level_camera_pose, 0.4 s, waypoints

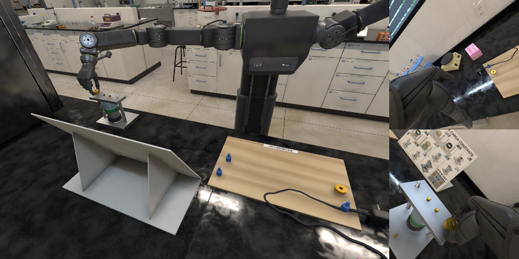R -454 363 789, 1 100 -1, -13 -1 -99, 19, tips 13 16 105, 13 57 105, 6 38 58, -9 34 52, -18 34 47. L 578 185 492, 0 100 0, 10 0 99, 81, tips 13 10 103, 18 -89 104, 3 -90 105, -11 -90 102, -24 -88 86. Base. Camera 1424, -3 60 80, 100 5 0
R387591447501600499487499401019t500500500i500500500m500500500r500500500l500500500 L644546373500600500510500599081t500500500i500500500m500500500r500500500l500500500 B500500500

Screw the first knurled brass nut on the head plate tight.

R387591447501600499487499401013t484505500i515495500m500500499r500500499l500500499
